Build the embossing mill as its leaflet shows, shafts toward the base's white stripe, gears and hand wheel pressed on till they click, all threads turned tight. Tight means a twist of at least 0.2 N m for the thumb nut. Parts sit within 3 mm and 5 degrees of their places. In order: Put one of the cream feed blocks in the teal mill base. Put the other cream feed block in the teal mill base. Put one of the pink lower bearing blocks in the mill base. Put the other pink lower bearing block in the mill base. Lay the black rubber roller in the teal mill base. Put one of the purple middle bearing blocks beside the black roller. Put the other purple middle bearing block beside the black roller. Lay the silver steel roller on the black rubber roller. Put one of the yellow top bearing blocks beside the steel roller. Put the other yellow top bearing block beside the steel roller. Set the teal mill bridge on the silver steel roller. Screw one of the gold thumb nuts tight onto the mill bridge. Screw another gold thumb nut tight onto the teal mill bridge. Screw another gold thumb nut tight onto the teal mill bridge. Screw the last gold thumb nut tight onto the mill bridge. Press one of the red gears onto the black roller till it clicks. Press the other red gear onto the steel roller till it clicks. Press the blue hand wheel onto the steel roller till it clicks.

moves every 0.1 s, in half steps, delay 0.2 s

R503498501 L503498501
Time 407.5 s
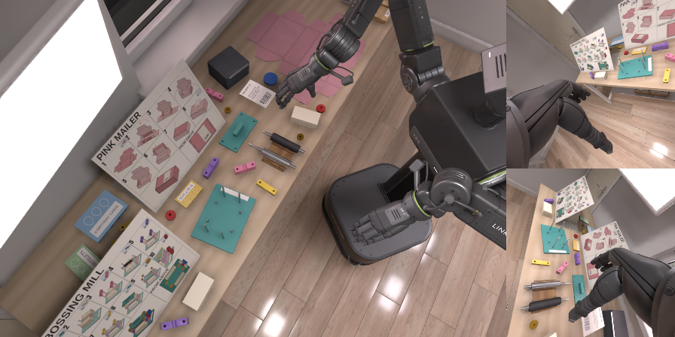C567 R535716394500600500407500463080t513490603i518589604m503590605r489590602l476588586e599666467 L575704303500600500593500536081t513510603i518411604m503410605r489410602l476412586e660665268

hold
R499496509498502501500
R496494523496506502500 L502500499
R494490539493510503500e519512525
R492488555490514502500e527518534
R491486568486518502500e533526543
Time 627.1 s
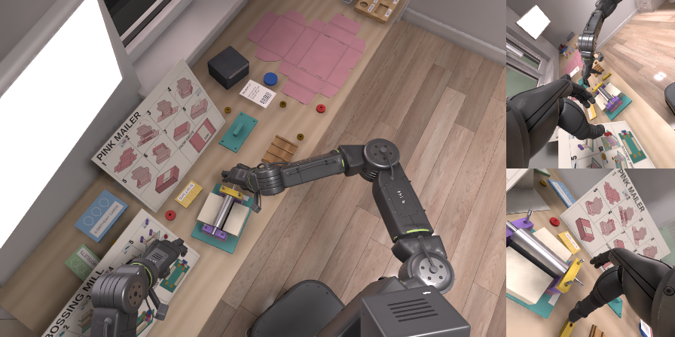C567 R497761347504599510410499543080t512489603i520589604m505589605r492534555l482533550e589717349 L459714280500600500452499412040t512487604i520434605m506434605r492466555l482467550e452682188

R589602537487518505500e585540491
R564596524491514504500
R543578515
R522546506498504501500
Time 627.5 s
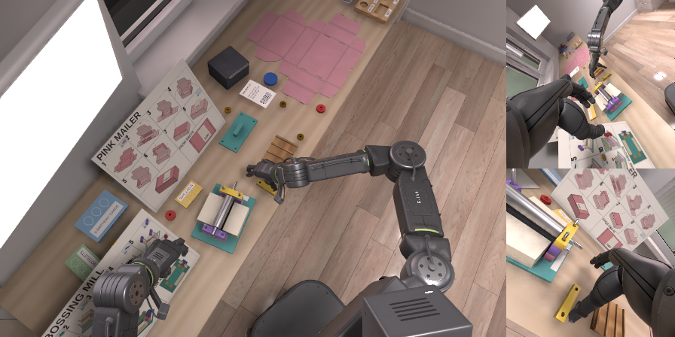C567 R514774355501600502415500553080t512489603i520589604m505589605r492534555l482533550e608721349 L460714280500600499452499412040t512487604i520434605m506434605r492466555l482467550e452682188

hold
hold
hold
hold
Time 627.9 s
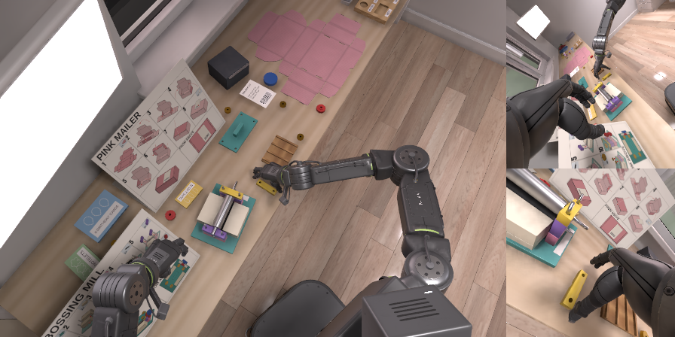C567 R518782356500600500417500555080t512489603i520589604m505589605r492534555l482533550e612725348 L460714280500600499452499412040t512487604i520434605m506434605r492466555l482467550e452682188

hold
hold
R499498498
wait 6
R502514499498502501500
R504528498
R504536498
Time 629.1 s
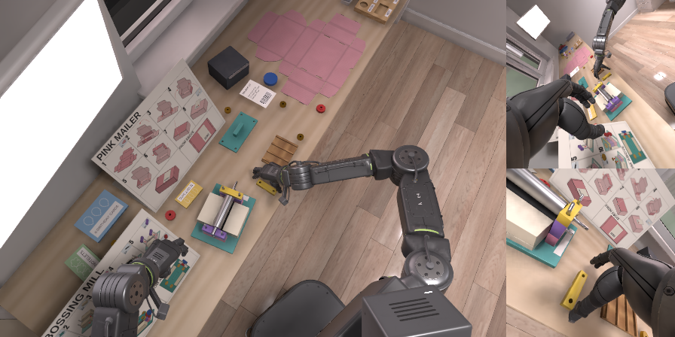C567 R518782356500600500416500555080t512489603i520589604m505589605r492534555l482533550e612725348 L460714280500600499452499412040t512487604i520434605m506434605r492466555l482467550e452682188

R504534498
R502530499
R502526499
R501518497
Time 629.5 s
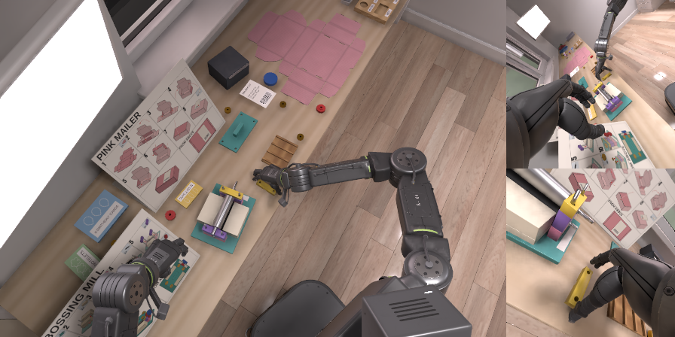C567 R518788356500600499417500556080t512489603i520589604m505589605r492534555l482533550e612727347 L460714280500600499452499412040t512487604i520434605m506434605r492466555l482467550e452682188

hold
hold
hold
Rt500503501i500495501m500498500
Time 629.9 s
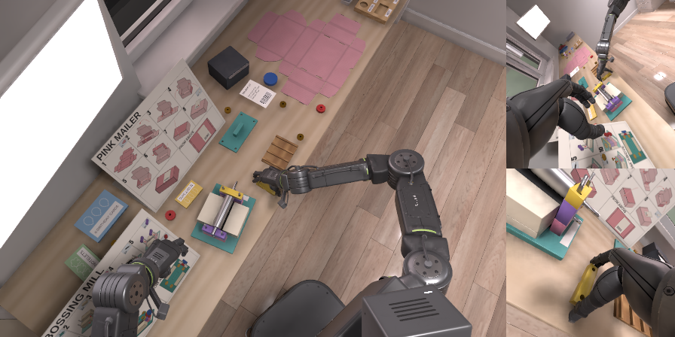C567 R518791356500600500417500556080t512489603i520589604m505589605r492534555l482533550e611729347 L460714280500600499452499412040t512487604i520434605m506434605r492466555l482467550e452682188

Rt500505502i500493501m500495500
Ri500494500
Rt500505501i500495500m500495500
Rt500501500i501500500m500495500
Rm500495500
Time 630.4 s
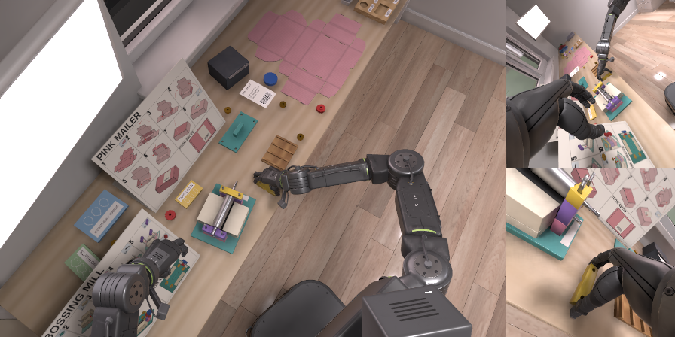C567 R518791356500600500417500556077t512493604i520582605m505585605r492534555l482533550e611729347 L460714280500600499452499412040t512487604i520434605m506434605r492466555l482467550e452682188

Rm500495500
Rt500507502i500496501m500499500
Rt500516502i499492501m500495500r500501498l501500498
Rt500524502i499489501m500491500r500500497
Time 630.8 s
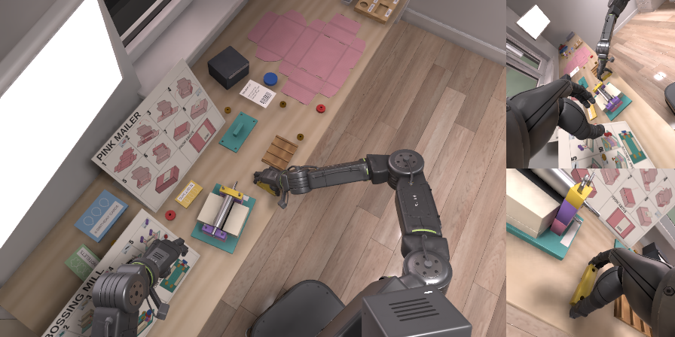C567 R518791356500600500417500556075t513493604i520582605m505581605r492534555l482533550e611729347 L460714280500600499452499412040t512487604i520434605m506434605r492466555l482467550e452682188

Rt500524502i499488501m500489500
Rt500521501i499487501r500500498l500500498
Rt501521501r500500498
Rr500500498l500500498
Rr500500498l501501498
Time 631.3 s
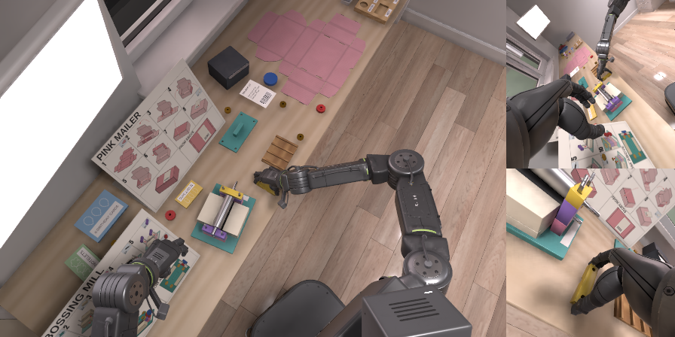C567 R518791356500600500417500556071t512497605i520581605m505581605r492534552l482533548e611729347 L460714280500600499452499412040t512487604i520434605m506434605r492466555l482467550e452682188

hold
R502494499r500500498l500500498
R502472499
R498444496
R487408484501498502500e494460511
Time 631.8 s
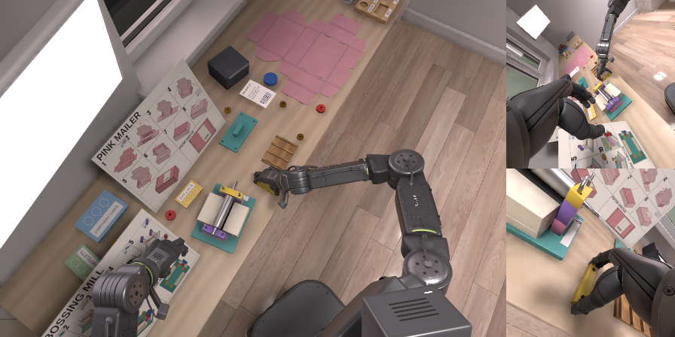C567 R518791356500600500417500556071t512497605i520581605m505581605r492534549l482534544e611729347 L460714280500600499452499412040t512487604i520434605m506434605r492466555l482467550e452682188

R471384466500494500500r500501499l500501499
R454372450500490500500
R439372434500486500500
R420394416500486500500
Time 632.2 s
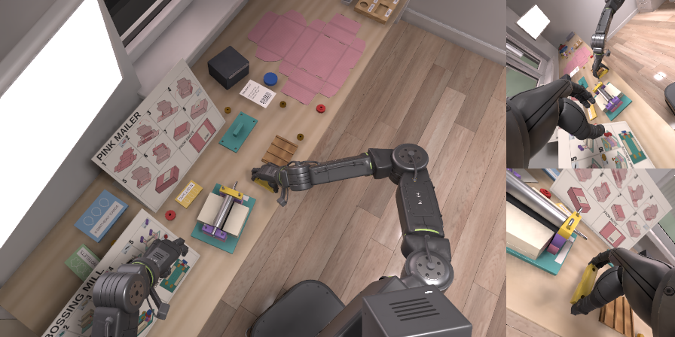C567 R515775353499600500416500554071t512497605i520581605m505581605r492534548l482534543e611723348 L460714280500600499452499412040t512487604i520434605m506434605r492466555l482467550e452682188

R405422400500486500500r500501499l500501500e387470499
R392456389499486498500e368462489
R388478384500486500500e363468476
R388492384500486500500e361480462
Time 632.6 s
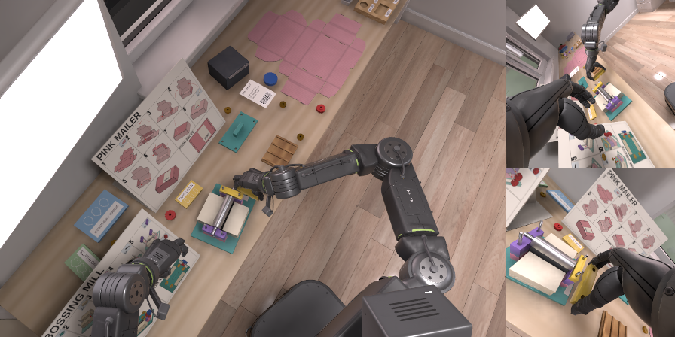C567 R500757338500600500412500547071t512497605i520581605m505581605r492535547l482535543e597717350 L460714280499600499452499412040t512487604i520434605m506434605r492466555l482467550e452682188

R394502390501488502500e373476455
R422520415501490502500e403486458
R453536448e443502471
R482534477
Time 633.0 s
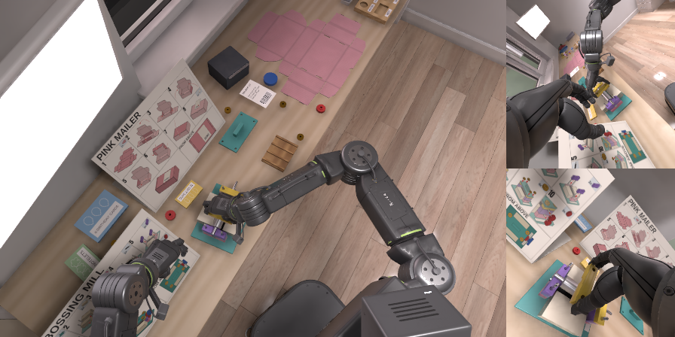C567 R480757318501600500408501540071t512497605i520581605m505581605r492535547l482535543e572712344 L460714280500600499452499412040t512487604i520434605m506434605r492466555l482467550e452682188

hold
R502504499
hold
hold
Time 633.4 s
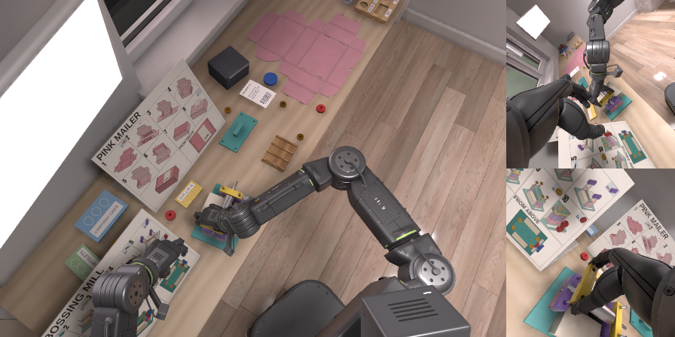C567 R476762313500600500408500538071t512497605i520581605m505581605r492535547l482535543e565712340 L460714280500600499452499412040t512487604i520434605m506434605r492466555l482467550e452682188

hold
hold
hold
hold
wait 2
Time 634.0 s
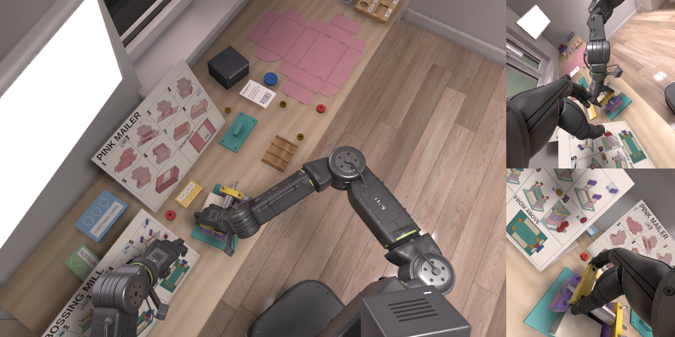C567 R476762313500600500408500538071t512497605i520581605m505581605r492535547l482535543e565712340 L460714280500600499452499412040t512487604i520434605m506434605r492466555l482467550e452682188

hold
hold
R504500500
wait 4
R503502501
R504506500500502500500
R505510502
R504512500
R504514500
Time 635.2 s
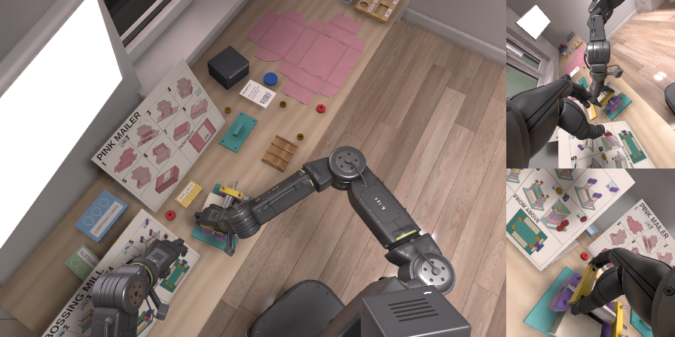C567 R476762313500600500408500538071t512497605i520581605m505581605r492535547l482535543e565713340 L460714280500600499452499412040t512487604i520434605m506434605r492466555l482467550e452682188

R502514499
R503514501
R503514501
R504512500
